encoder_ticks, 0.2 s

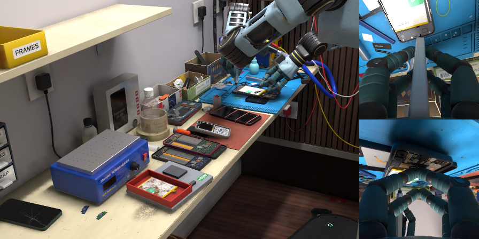R joints 18 44 -70 122 4 -49 -49, 379 -23 40, 54 47 -70, -66 75 0, 0, tips 17 -8 127, 19 2 126, -19 5 128, -19 -6 128. L joints 48 8 -59 79 -142 93 139, 509 4 83, 16 -4 -99, 9 100 -2, 7, tips 18 13 131, 19 -10 131, -19 -5 130, -19 6 130. Torso joints 691. Base. Camera -528 1255 645, 66 -62 -42, -70 -71 -5
2256,2544,1256,3442,2089,1492,1487,0,17,-8,127,19,2,126,-19,5,128,-19,-6,128,2595,2136,1380,2945,431,3109,3632,7,18,13,131,19,-10,131,-19,-5,130,-19,6,130,691,0,0,2048

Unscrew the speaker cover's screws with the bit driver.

2253,2540,1254,3422,2088,1505,1488,0,18,0,124,19,-9,120,-19,-11,120,-19,10,120,2624,2155,1355,2938,512,3071,3336,0,19,-3,124,20,15,117,-19,15,118,-19,-15,118,690,0,0,2048
